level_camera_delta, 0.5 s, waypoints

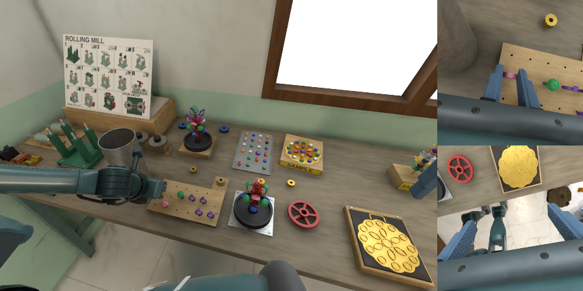R 382 260 169, 0 100 0, 96 0 -27, 110. L -187 494 364, 14 82 55, 97 0 -25, 22. Base. Head 16 41. Camera 546, 0 66 75, 100 0 0

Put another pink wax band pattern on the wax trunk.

R500500500 L532455495485467491499 B500500500
